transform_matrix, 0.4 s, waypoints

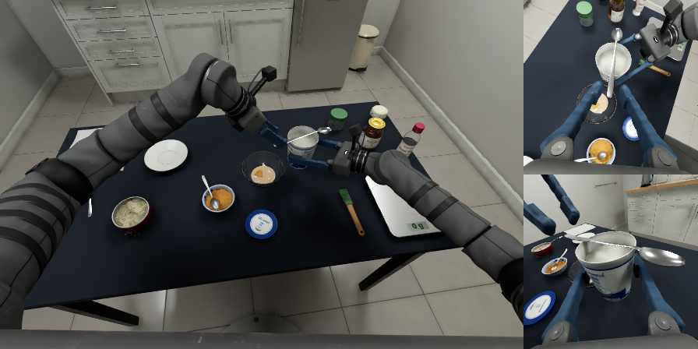R 612 -112 118, 48 84 -23, 87 -50 0, 81. L 572 -33 207, 25 -53 -81, -91 -42 0, 34. Camera 94 1 668, 60 1 -80, 1 -100 0
right matrix: 0.119 0.868 0.482 0.612 0.201 -0.496 0.844 -0.112 0.972 -0.004 -0.234 0.118; gripper: 0.081
left matrix: 0.342 -0.905 0.251 0.572 -0.733 -0.424 -0.531 -0.033 0.587 -0.002 -0.809 0.207; gripper: 0.034

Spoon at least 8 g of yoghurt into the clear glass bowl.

right matrix: 0.118 0.868 0.482 0.612 0.201 -0.496 0.845 -0.112 0.972 -0.003 -0.233 0.119; gripper: 0.071
left matrix: 0.342 -0.905 0.252 0.579 -0.733 -0.425 -0.531 -0.047 0.588 -0.003 -0.809 0.174
